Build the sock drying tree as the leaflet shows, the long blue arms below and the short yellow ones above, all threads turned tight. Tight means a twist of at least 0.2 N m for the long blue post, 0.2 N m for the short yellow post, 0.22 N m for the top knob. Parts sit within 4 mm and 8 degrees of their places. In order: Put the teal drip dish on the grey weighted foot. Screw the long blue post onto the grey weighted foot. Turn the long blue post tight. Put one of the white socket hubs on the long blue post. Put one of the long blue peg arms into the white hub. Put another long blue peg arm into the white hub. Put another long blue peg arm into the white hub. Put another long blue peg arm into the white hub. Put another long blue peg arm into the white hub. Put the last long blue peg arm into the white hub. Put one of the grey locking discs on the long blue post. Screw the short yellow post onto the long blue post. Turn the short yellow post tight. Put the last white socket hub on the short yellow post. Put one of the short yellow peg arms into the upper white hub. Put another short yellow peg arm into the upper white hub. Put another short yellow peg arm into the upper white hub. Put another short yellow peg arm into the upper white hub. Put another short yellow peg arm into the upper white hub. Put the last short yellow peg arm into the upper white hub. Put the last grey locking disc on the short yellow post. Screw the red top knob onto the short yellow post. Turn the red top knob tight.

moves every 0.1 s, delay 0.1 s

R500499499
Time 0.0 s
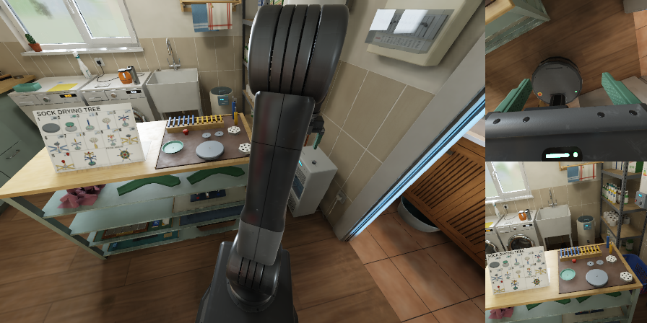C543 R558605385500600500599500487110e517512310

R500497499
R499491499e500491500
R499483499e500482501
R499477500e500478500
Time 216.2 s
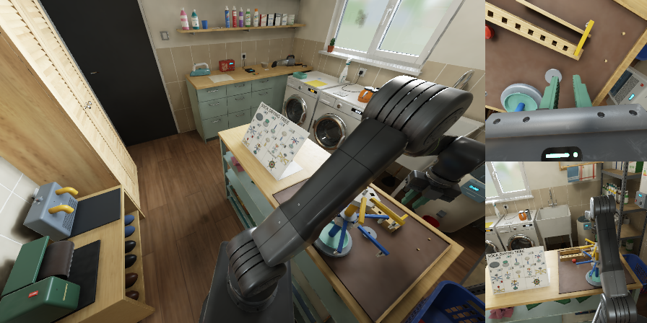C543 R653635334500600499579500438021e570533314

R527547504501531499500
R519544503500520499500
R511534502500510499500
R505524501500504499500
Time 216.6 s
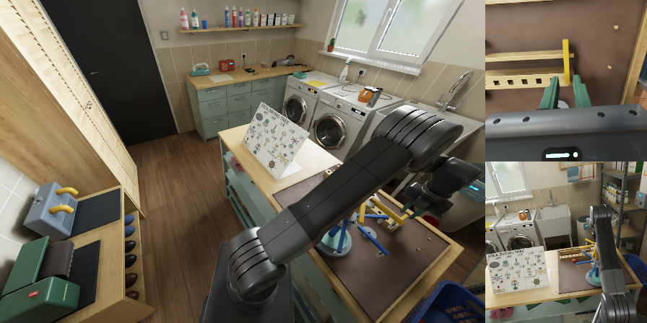C543 R664654336500600500548500412021e584548319

R501513500
hold
hold
hold
hold
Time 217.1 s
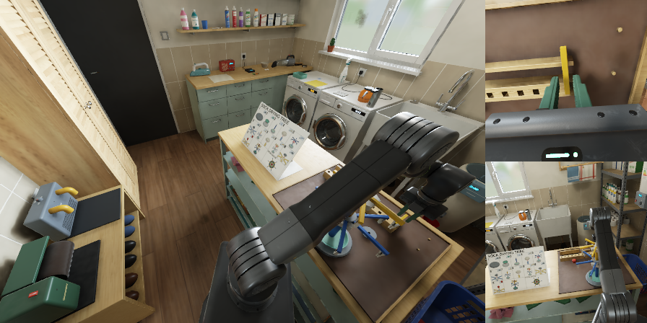C543 R665659336500600500547500411021e587552320

hold
R498499499
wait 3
R499506499
R499512499
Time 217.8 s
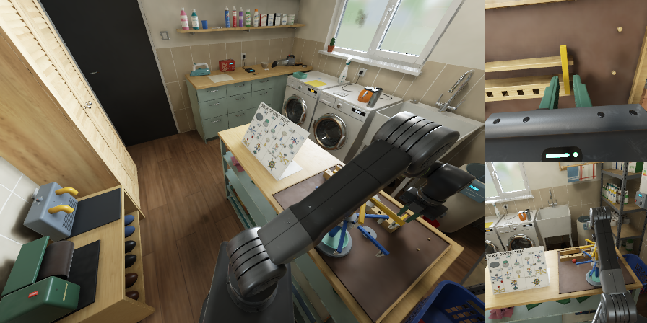C543 R665659336500600500547500412021e587552320

R499513499
R499511500
R499507500
R499504500
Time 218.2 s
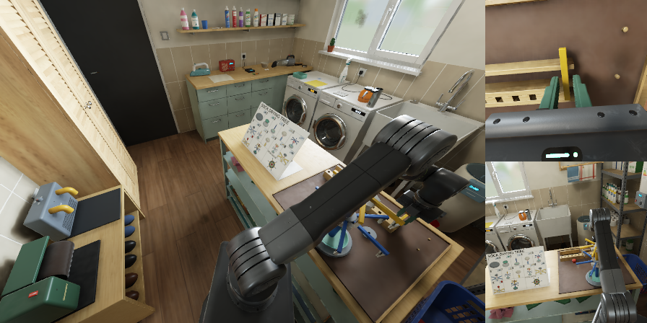C543 R665665336500600500547500412021e589554320

R499502499
hold
hold
R498499500500500500479
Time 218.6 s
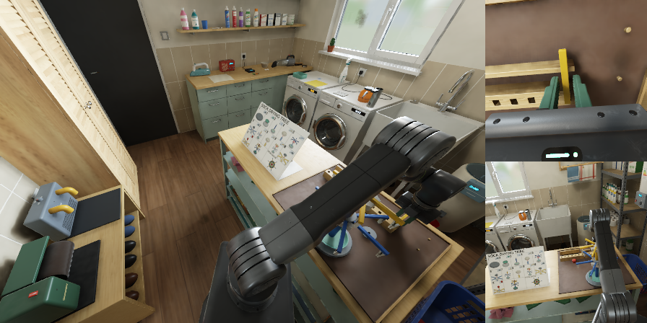C543 R665666336500600500547500412021e589555321

hold
hold
hold
hold
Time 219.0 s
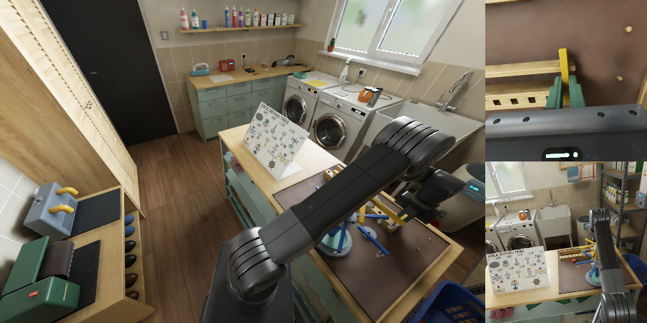C543 R665666336500600500547500412009e589555321

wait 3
R499484499
R498467499
R494452498501501500500
R487445497500502501500
